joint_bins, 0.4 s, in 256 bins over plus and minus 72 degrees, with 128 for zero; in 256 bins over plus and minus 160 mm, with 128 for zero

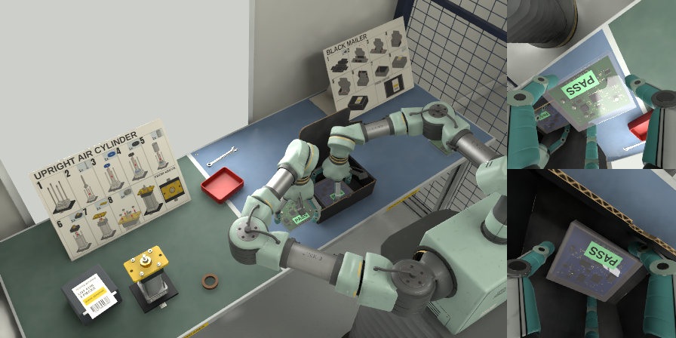R joints 89 9 -106 76 -113 88 129, 545 -9 31, 0 0 -100, -4 100 0, 122, tips 0 -69 147, 59 34 147, -60 35 148. L joints 88 44 -82 110 -129 118 119, 467 206 142, 0 -1 -100, -3 100 -1, 109, tips 0 62 147, 54 -31 147, -54 -31 147. Torso joints 331. Base. Camera -219 783 1318, 57 -35 -75, -51 -86 2

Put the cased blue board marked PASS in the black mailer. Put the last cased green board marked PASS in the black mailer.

132 129 129 129 130 131 127 221 128 128 127 129 129 127 129 128 127 127 122 128 125 127 128 131 168 128 128 128 127 127 128 129 128 128 128 128 128 128
